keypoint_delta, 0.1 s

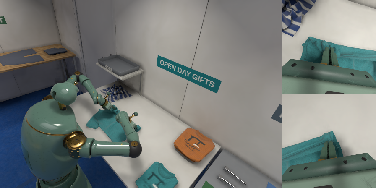R 4 960 934, 45 81 37, 64 0 -77, 2. L -193 932 1130, 52 73 44, 65 -1 -76, 3. Base. Camera 997, 3 56 83, 100 -5 0

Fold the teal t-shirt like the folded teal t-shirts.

R491512493513491504507491510 L490518491500496508506496501 B500500500
